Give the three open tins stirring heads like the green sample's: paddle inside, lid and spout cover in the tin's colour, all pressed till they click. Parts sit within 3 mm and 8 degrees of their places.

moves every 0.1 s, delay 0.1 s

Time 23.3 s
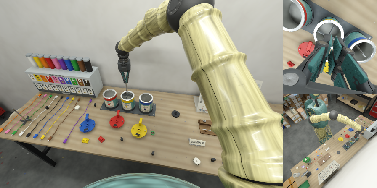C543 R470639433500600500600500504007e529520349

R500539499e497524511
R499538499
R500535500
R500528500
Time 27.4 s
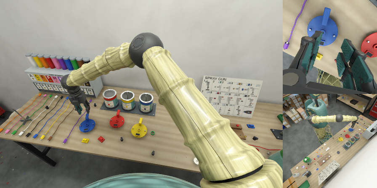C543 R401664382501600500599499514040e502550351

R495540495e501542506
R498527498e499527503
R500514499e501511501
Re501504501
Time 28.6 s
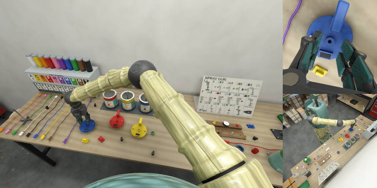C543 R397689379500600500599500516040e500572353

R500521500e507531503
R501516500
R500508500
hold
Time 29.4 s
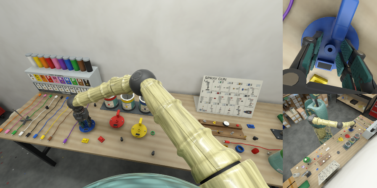C543 R397697379500600500599500516028e500583354

hold
hold
hold
R500487500
R501472500500501500500
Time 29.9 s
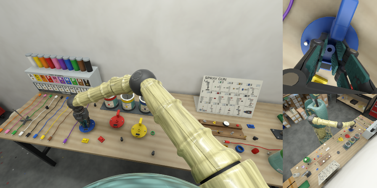C543 R397697379500600500599500516018e500583354

R503456502501502500500e510469504
R506446502500503500500e515465505
R513441505499503500500e522461506
R520441508499503500500e528459506
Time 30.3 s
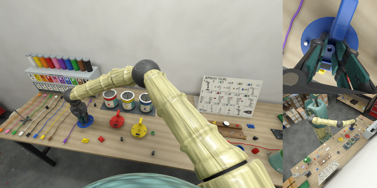C543 R398680379500600501599500513018e504570355

R528446511500504500500e533461506
R536450514500504500500e539464506
R544459518499504500500e544470506
R550466521499504500500e547473505
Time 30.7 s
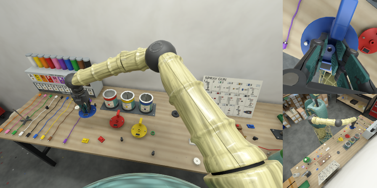C543 R410657384500600501600500508018e519553358

R554474522499505499500e549479504
R556480522500505499500e550486504
R558487523500505499500
R559492524499505500500
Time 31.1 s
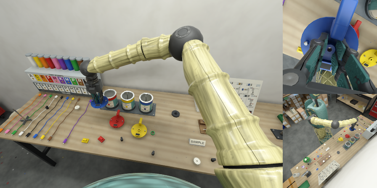C543 R435644394500600501600500500018e545542360

R558496524499504500500e548494499
R558499524500504499500e547500499
R558500523500504499500e545500497
R558500523500504500500e544499495
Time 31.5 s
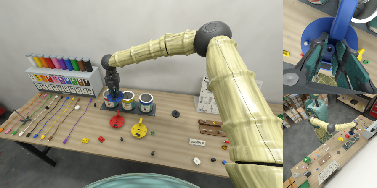C543 R457643403500600500600500495018e561541360

R558499523500504500500e542499494
R559499523500504499500e541501493
R558500524500504499500e539502492
R556503523500504500500e536504492
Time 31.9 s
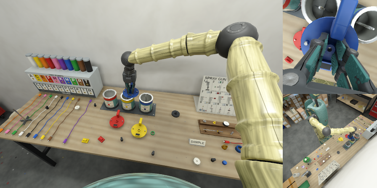C543 R483643413500600500599500489018e580541357

R549512520e530509494
R540521516500502499500e522514497
R525525510501501499500
R510523505
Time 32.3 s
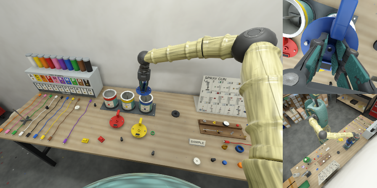C543 R504648422499600499599500484018e593545355

R501513501
hold
R499499499500500500500
R500499499
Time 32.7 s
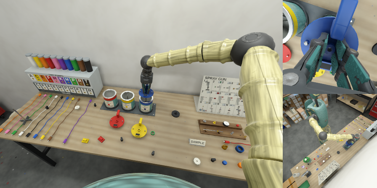C543 R507654424500600500599500484018e594548355

R500500499
R500502499
R500503500
R500504500
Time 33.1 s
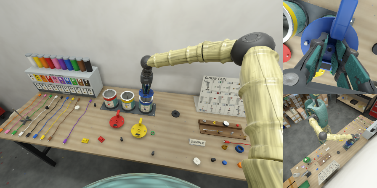C543 R507655423500600500599500484018e594548355

R500505500
R500506499
R499505499
R499505500e501506501
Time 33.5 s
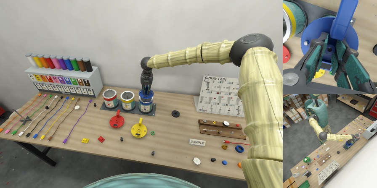C543 R508657423500600500599500484018e594549356

R500505500
R500506500
R500505500
R499505500
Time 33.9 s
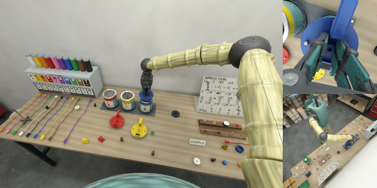C543 R508659423500600500599500484018e593551356

R499505500
R500505499
R500505499
R500505500
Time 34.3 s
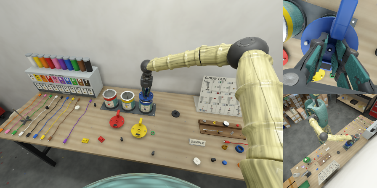C543 R507662423500600500599500484018e593552356

R500505500
R500505500
R500505500
R500506500
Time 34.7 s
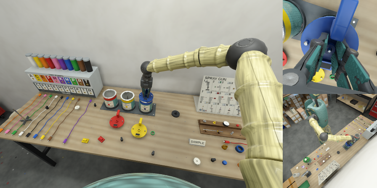C543 R508664423500600500599500484018e593553357

R500505500
R499505500
R500507501e501507501
R500510501
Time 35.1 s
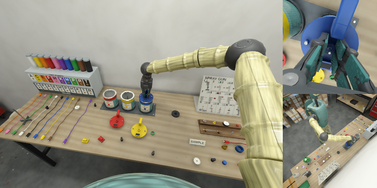C543 R508666424500600500599500484017e592554358

R500512501
R500514502
R500516502
R500518502
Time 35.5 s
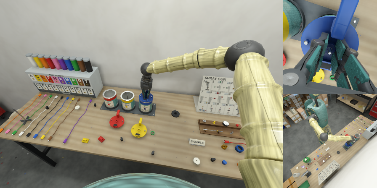C543 R507666424500600500599500484017e592555358

R500520502
R500522502
R500502502
hold
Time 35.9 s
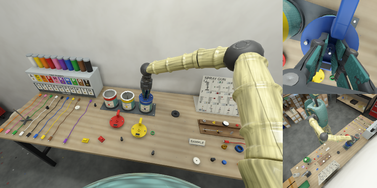C543 R507666424500600500599500484017e592555359

hold
R499503501
hold
hold
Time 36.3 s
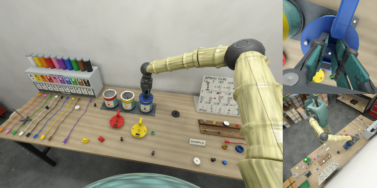C543 R508666424500600500599500484017e592554358

R500501501500500500500
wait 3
R500500500
hold
hold
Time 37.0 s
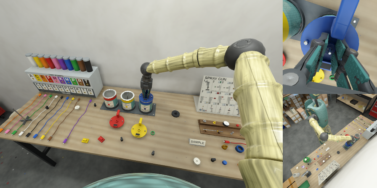C543 R508666423500600500599500484017e592554357

hold
R500500500500500500513
hold
R499500500
hold
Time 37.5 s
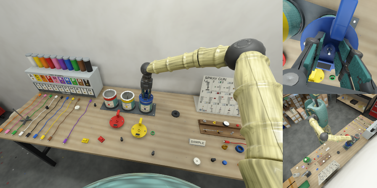C543 R508666423500600500599500484030e592554357

hold
hold
R500490500
R500479500500500500510
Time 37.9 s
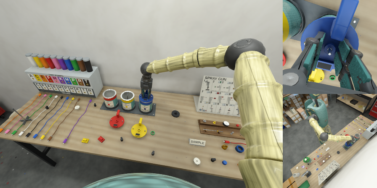C543 R507666423500600500599500484030e592554357

R498475494e507485494
R496479484e508486494
R492484469e509482492
R488491454e508482492
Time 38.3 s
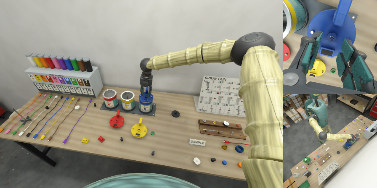C543 R506656416500600500599500484040e595546354

R485496444500499500500e507482492
R485500441e503484494
R485506441e500488496
R485514443e496492499
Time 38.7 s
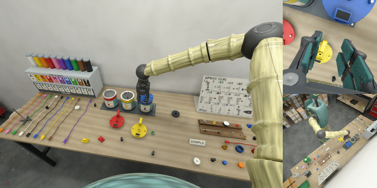C543 R500655395500600501599500485040e596540352

R486525447499499500500e490501504
R488534453e487509508
R491542465e485518511
R494544478e486522511
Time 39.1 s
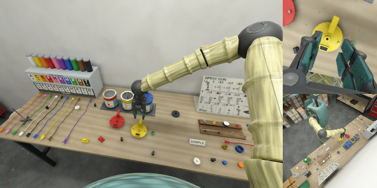C543 R495667373500600500599500486040e592540353

R497537489e489522509
R499526495e493516506
R499513498
hold
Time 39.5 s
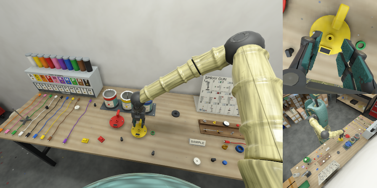C543 R494681369500600500599500486040e587548357

hold
hold
R501512501500504500500
R501524501500508500500e496516505
R501530500500506500500e495521506
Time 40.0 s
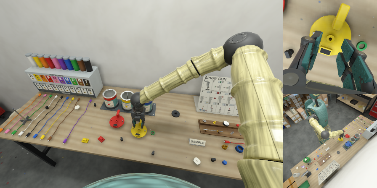C543 R494685369500600500598500482040e585552359

R500527500e495518505
R500522499
R500516500
R500509500
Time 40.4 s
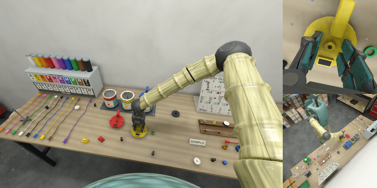C543 R494695369500600500598500478040e584557360

hold
hold
R499500500500500500460
hold
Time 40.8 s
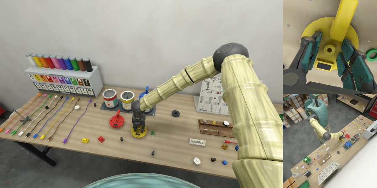C543 R494697369500600500598500478040e583558361

hold
hold
hold
hold
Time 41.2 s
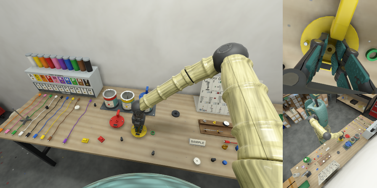C543 R494697369500600500598500478018e583558361

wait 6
R500489500
R500475500e510483495
R500460501e514474492
R500451502500499500500e513469490
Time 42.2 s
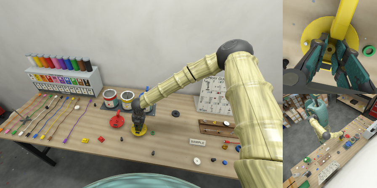C543 R494687369500600500598500478018e586552359

R497444506e513465488
R496443510e511468488
R494444515500499500500e509470488
R492447521e505475490
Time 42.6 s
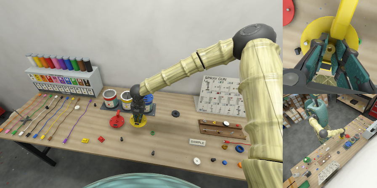C543 R493664374499600501598501480018e591538354

R488452529500499500500e499483494
R485459537e492491499
R482470545500499500500e485498504
R480481549e478505508
